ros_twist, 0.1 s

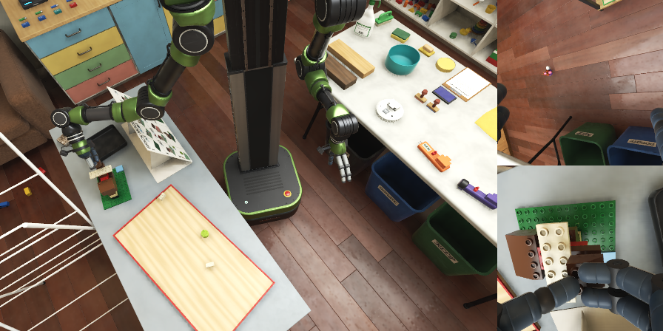R 109 -758 943, 10 3 -99, -97 -22 -11, 0, tips 0 -9 129, 12 7 131, -12 7 131. L 369 235 953, 55 3 -84, -83 -4 -55, 126, tips 0 75 145, 12 -74 147, -12 -73 147. Base. Camera 886 -203 2107, -47 7 -88, 20 98 -3

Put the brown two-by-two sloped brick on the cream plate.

right_twist: {linear: {x: 0.001, y: 0.000, z: -0.008}, angular: {x: 0.00, y: 0.00, z: 0.00}}
right_gripper: {position: 0.000}
right_thumb: {thumb_x: 0.000, thumb_y: 0.000, thumb_z: 0.000}
right_index: {index_x: 0.000, index_y: 0.000, index_z: 0.000}
right_middle: {middle_x: 0.000, middle_y: 0.000, middle_z: 0.000}
left_twist: {linear: {x: 0.000, y: 0.000, z: 0.000}, angular: {x: 0.00, y: 0.00, z: 0.00}}
left_gripper: {position: 0.126}
left_thumb: {thumb_x: 0.000, thumb_y: 0.000, thumb_z: 0.000}
left_index: {index_x: 0.000, index_y: 0.000, index_z: 0.000}
left_middle: {middle_x: 0.000, middle_y: 0.000, middle_z: 0.000}
cmd_vel: {linear: {x: 0.000, y: 0.000}, angular: {z: 0.00}}
